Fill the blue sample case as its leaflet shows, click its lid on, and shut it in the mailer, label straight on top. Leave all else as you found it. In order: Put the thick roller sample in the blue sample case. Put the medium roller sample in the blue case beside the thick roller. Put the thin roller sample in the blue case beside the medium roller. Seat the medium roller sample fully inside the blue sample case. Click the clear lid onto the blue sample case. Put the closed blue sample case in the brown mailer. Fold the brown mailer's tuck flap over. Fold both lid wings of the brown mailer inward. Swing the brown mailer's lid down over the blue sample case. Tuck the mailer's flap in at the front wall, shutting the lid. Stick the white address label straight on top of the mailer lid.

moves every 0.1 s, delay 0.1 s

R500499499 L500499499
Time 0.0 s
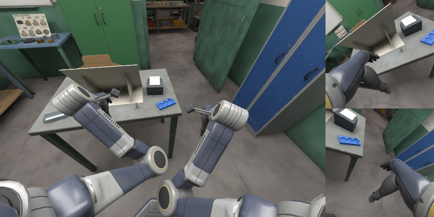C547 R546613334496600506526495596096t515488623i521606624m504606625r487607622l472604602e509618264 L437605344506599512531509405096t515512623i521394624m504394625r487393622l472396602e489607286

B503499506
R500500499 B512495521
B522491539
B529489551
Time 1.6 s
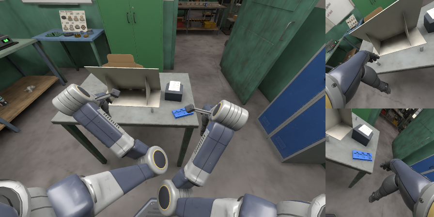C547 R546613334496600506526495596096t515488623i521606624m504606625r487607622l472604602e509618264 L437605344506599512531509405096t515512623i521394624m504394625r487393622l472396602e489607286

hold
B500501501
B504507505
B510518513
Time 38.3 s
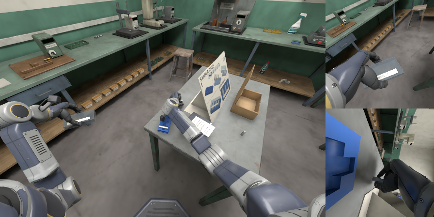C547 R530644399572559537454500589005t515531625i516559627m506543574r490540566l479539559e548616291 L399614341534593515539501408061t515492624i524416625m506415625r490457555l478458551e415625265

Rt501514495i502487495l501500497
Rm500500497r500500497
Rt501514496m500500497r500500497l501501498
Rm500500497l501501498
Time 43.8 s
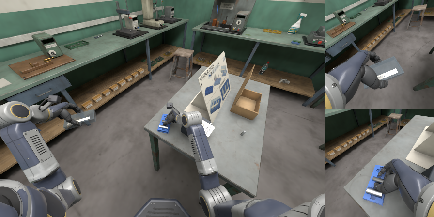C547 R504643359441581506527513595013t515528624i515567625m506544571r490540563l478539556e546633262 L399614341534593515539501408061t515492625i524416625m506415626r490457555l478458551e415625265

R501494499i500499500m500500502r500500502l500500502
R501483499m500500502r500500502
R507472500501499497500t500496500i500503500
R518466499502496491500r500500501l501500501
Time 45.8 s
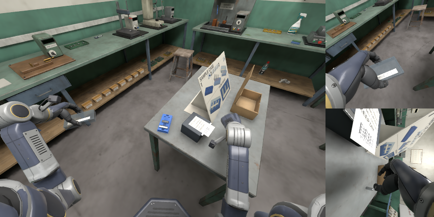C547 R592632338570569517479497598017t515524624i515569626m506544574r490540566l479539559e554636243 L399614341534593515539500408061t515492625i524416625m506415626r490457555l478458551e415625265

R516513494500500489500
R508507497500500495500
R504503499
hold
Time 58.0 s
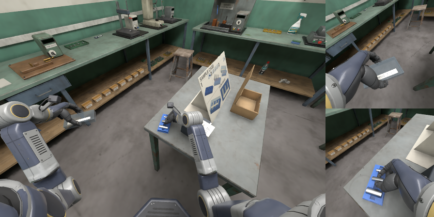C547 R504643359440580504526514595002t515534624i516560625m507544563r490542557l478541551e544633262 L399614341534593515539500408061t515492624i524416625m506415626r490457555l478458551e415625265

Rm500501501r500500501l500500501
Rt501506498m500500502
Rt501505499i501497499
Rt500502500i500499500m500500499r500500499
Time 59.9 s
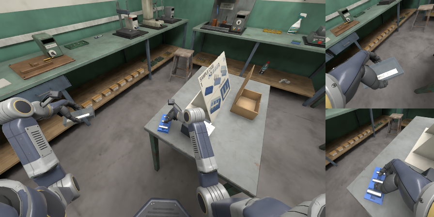C547 R505636359439579504525515596016t514526625i514570625m507545564r490542557l478542552e544632264 L395613346533593517546500411060t515491624i524416625m506416625r490457556l478458551e414624267

R531456488497495511500m499500506r500499504l501498505 L474493538501483500500
R539455484496494513500i500499500m499500506l501499504 L472492541501481501500
R543456481497494513500m500500502r500500502 L473492540500482501500
R546458480497494512500m500500502r500500502l500500502 L476493536500484500500
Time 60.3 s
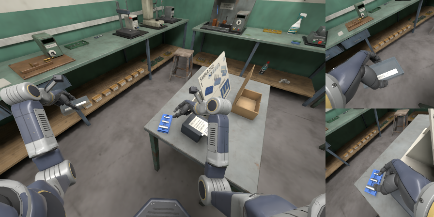C547 R518617353427568496515522596018t515524625i515570626m506544572r490541562l479539558e546630271 L383610364528593525567500426060t515491624i524416626m506416626r490457556l478458551e409617277

R548461478497495510500m500500502r500500502l500500502 L480494529501487500500
R549465477498497509500r500500502e521488522 L485495521501490501500
R546471478498498507500e531491514 L492496511501494501500
R543476480499499506500m500500501r500499501e546494503
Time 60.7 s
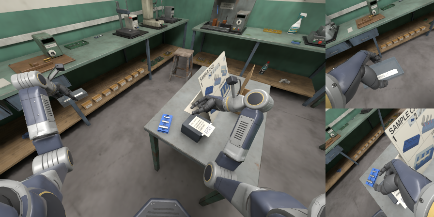C547 R538601344418557490507527596018t515524625i515570626m506544574r490541565l478539560e552625279 L375609376524593529579499438060t515491624i524416626m506416626r490457556l478458551e407608285

R543479480499499505500r500499501e557495492
R548480477500500504500e560493485
R553481476501501504500e557491480
R557483476502503503500e552489476
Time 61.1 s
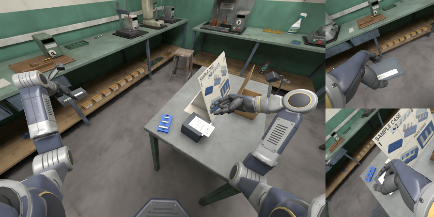C547 R557592335415552489505527596018t515524625i515570626m506543574r490540566l479539560e574623277 L374609376523593530579500439060t515491624i524417626m506416626r490457556l478458551e407608286

R559486477504504502500e546488473
R560489480507504500500e541488468
R559494486510505499500e535489465
R552500499515506498500e523494466
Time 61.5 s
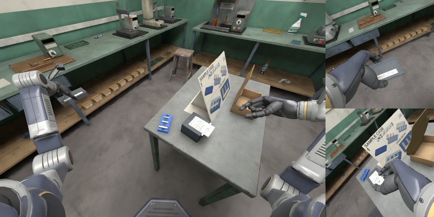C547 R583586326414551498510520598018t515524625i515570626m506543574r490540566l479539560e595618265 L374609376523593530579500439060t515491624i524417626m506416626r490457556l478458551e407608286

R541504511519506497500e511499475
R526506517518505497500e500503488
R513506516513503498500
R504503509
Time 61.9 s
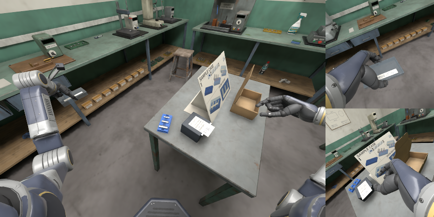C547 R598588331416552516517497598018t515524625i515570626m506543574r490540566l479539560e601617254 L374608376523593530579500439060t515491624i524417626m506416626r490457556l478458551e407608286

R500500502502501500500
hold
hold
hold
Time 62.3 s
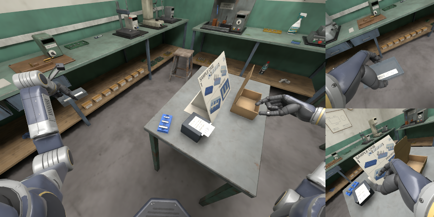C547 R599589334417552520518491598018t515524625i515570626m506543574r490540566l479539560e600618255 L374608376523593530579500439060t515491624i524417626m506416626r490457556l478458551e407608286

hold
R499500499 L499500500
hold
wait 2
B497497501
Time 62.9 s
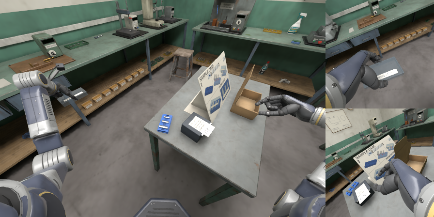C547 R599589334417552520518491598018t515524625i515570626m506543574r490540566l479539560e599618255 L374609376523593530579500439060t515491624i524417626m506416626r490457556l478458551e407608286

B489491503
R501499498 L501499497 B478484505
B468477506
B461470508
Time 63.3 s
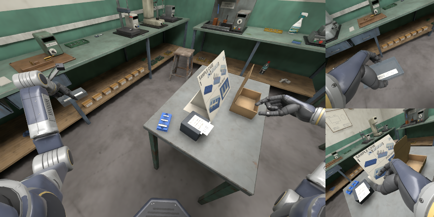C547 R599589333417552520518492598018t515524625i515570626m506543574r490540566l479539560e601618252 L375610375523593529579499439060t515491624i524416626m506416626r490457556l478458551e408608284

L502496497 B455465510
B452462511
B450462511
B451463511
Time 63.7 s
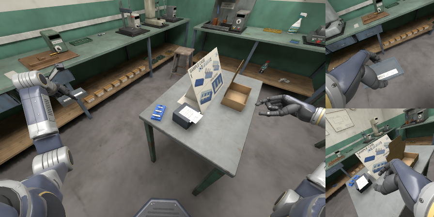C547 R599589334417552520518491598018t515524625i515570626m506543574r490540566l479539560e600618255 L374609376523593530579500439060t515491624i524417626m506416626r490457556l478458551e407608286

B454465510
B460468509
B467474507
B476481505
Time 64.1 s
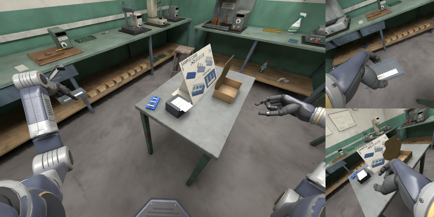C547 R599589334417551520519491598018t515524625i515570626m506543574r490540566l479539560e599618256 L374608377523593530579500439060t515491624i524417626m506416626r490457556l478458551e407608287

B485489503
B495495502
B500495502
B500488503
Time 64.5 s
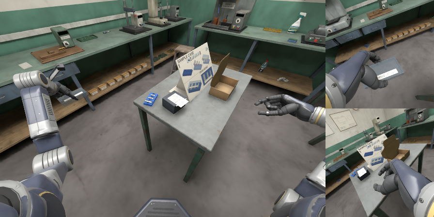C547 R598589335417551520518491598018t515524625i515570626m506543574r490540566l479539560e599618256 L374608377523593530579500439060t515491624i524417626m506416626r490457556l478458551e406608287

B499478505
B499470508
B499462510
B499456512
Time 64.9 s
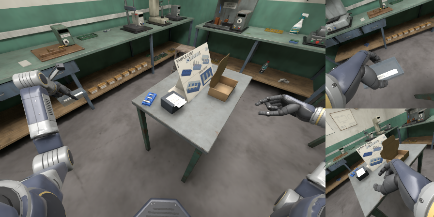C547 R599589334417552520518491598018t515524625i515570626m506543574r490540566l479539560e601618254 L375609376523593530579500439060t515491624i524417626m506416626r490457556l478458551e408608286

B499450514
B499445516
B499440517
B499436517
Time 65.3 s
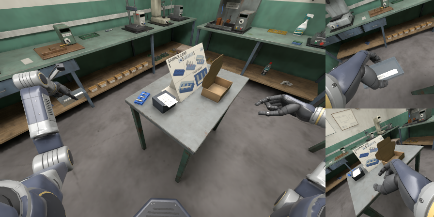C547 R599589334417552520518491598018t515524625i515570626m506543574r490540566l479539560e600618254 L374609376523593530579500439060t515491624i524417626m506416626r490457556l478458551e408608286

B499433518
B499432518
B499432519
B499432519
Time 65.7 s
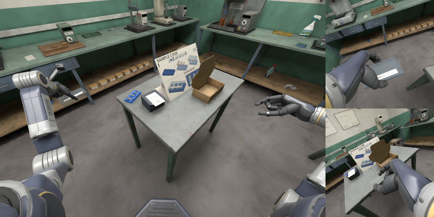C547 R599589334417552520518491598018t515524625i515570626m506543574r490540566l479539560e599618255 L374609376523593530579500439060t515491624i524417626m506416626r490457556l478458551e407608286

B499433519
B499435517
B499439516
B499443516
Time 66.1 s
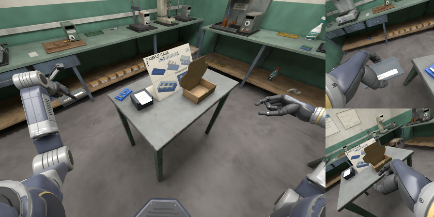C547 R598589334417552520518491598018t515524625i515570626m506543574r490540566l479539560e599618255 L374609376523593530579500439060t515491624i524417626m506416626r490457556l478458551e407608286

B499448515
B499454512
B500461510
B500469509
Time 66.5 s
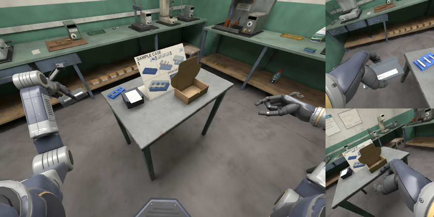C547 R598589334417551520518491598018t515524625i515570626m506543574r490540566l479539560e599618255 L374608376523593530579500439060t515491624i524417626m506416626r490457556l478458551e406608286

B499476507
B499484504
B500492502
B504496501
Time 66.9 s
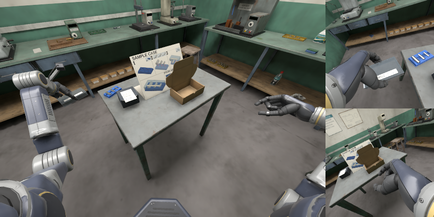C547 R598589334417551520518491598018t515524625i515570626m506543574r490540566l479539560e599618255 L374609376523593530579500439060t515491624i524417626m506416626r490457556l478458551e406608286

B511492502
B521484505
B531475507
B540469508
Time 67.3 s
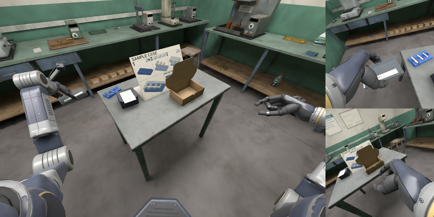C547 R599588335417552521519491598018t515524625i515570626m506543574r490540566l479539560e601618256 L375609377523592530579500439060t515491624i524417626m506416626r490457556l478458551e409608288

B545464509
B548462510
B549462511
B548463510
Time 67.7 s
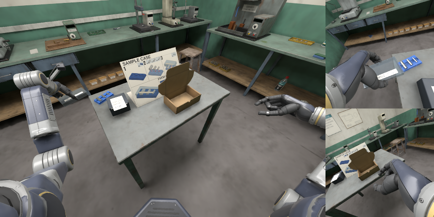C547 R599589334417552520519492598018t515524625i515570626m506543574r490540566l479539560e599618255 L374609377523593530579500439060t515491624i524417626m506416626r490457556l478458551e407608286

B545465509
B539469508
B531476507
B522483505
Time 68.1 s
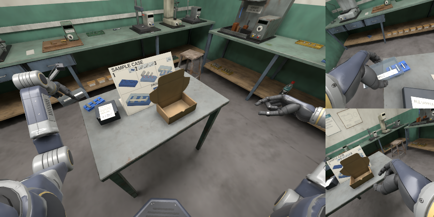C547 R598589334417552520518492598018t515524625i515570626m506543574r490540566l479539560e599618254 L374609376523593530579500439060t515491624i524417626m506416626r490457556l478458551e406608285

B512491503
hold
hold
hold
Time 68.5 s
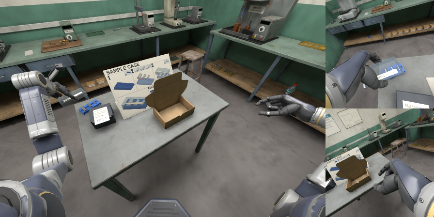C547 R598589333417552520518492598018t515524625i515570626m506543574r490540566l479539560e599618254 L374609375523593530579500439060t515491624i524417626m506416626r490457556l478458551e406608285

hold
hold
Lt503468495i498517498m500514497r500500499
hold
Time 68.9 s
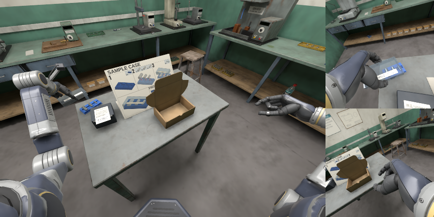C547 R599589334417552520519491598018t515524625i515570626m506543574r490540566l479539560e600618255 L374609376523593530579500439060t515491624i524417626m506416626r490457556l478458551e407608286

hold
hold
hold
L501508505
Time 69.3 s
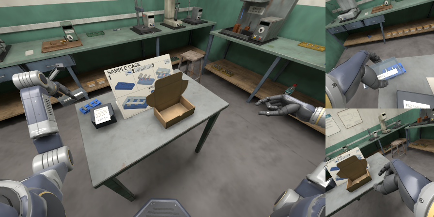C547 R599589334417552520518491598018t515524625i515570626m506543574r490540566l479539560e600618255 L374609376523593530579500439060t516491624i523416626m506416626r490457556l478458551e407608286

L501518512
L501529519
L502535523
L502538525500499501500
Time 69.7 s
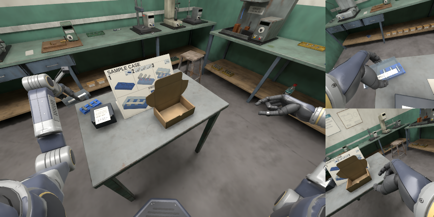C547 R599589334417552520518491598018t515524625i515570626m506543574r490540566l479539560e599618255 L374616381523593530579500439060t516491624i523416626m506416626r490457556l478458551e408609287

L502537524
L501530519
L501521513501499500500
L501510507
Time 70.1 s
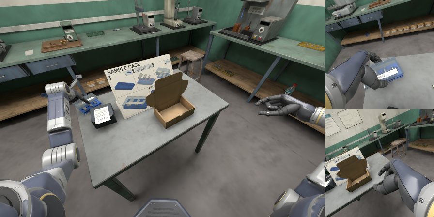C547 R599589334417552520518491598018t515524625i515570626m506543574r490540566l479539560e599618254 L375632391522593529580500439060t516491624i523416626m506416626r490457556l478458551e412608290

L500503502
L500500500
hold
hold
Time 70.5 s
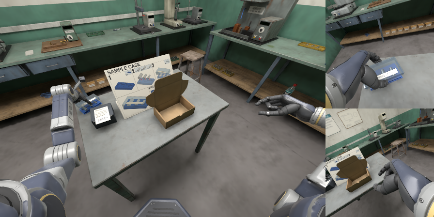C547 R599589334417552520518491598018t515524625i515570626m506543574r490540566l479539560e599618255 L375635394522593530580500440060t516491624i523416626m506416626r490457556l478458551e412608291

hold
hold
L500505498
L500511498
L500513498t501469495
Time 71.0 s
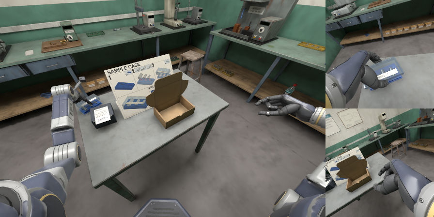C547 R599589334417552520518491598018t515524625i515570626m506543574r490540566l479539560e599618255 L375636394522593530580500440060t516491624i523416626m506416626r490457556l478458551e412608291

L500510499
L500509499
L500508499
hold
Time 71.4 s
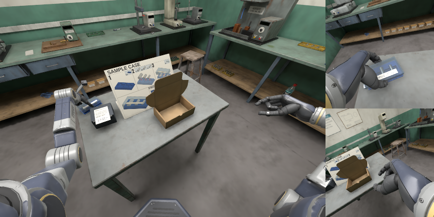C547 R599589334417552520518491598018t515524625i515570626m506543574r490540566l479539560e599618255 L375641394522593530580500440060t515491624i523417626m506416626r490457556l478458551e413609290

L501505499
hold
hold
hold
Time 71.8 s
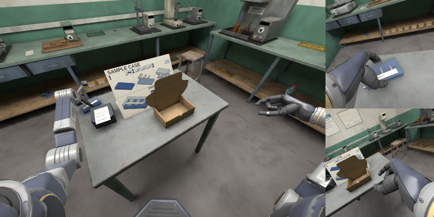C547 R599589334417552520518491598018t515524625i515570626m506543574r490540566l479539560e599618255 L375641394522593530580500440060t516491624i523416626m506416626r490457556l478458551e413609291

L500506498
L501505499
L501504499
hold
L501503498
L501502498
L500502498500499501500
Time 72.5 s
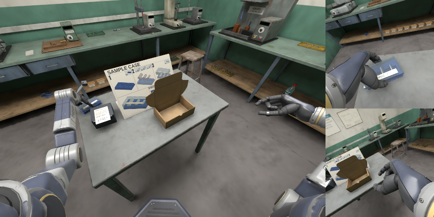C547 R599589334417552520518491598018t515524625i515570626m506543574r490540566l479539560e599618255 L375641394522593530580500440060t516491624i523416626m506416626r490457556l478458551e413609290

L499502499
L500501500
hold
L499500500
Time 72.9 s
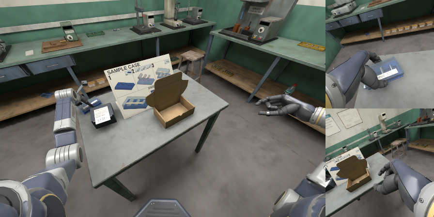C547 R599589334417552520518491598018t515524625i515570626m506543574r490540566l479539560e599618255 L375641394522593530580501441060t515491624i523417626m506416626r490457556l478458551e413609290

L500500500
L501501500
L501502500
L501503499
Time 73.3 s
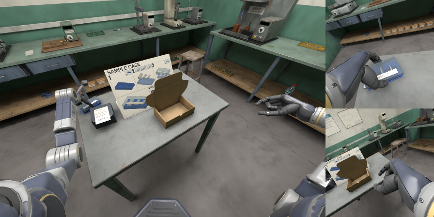C547 R599589334417552520518491598018t515524625i515570626m506543574r490540566l479539560e599618255 L375641394522593530580501441060t515491624i523417626m506416626r490457556l478458551e413609291

hold
L501504499
L502503499
L503502498
hold
L503501498
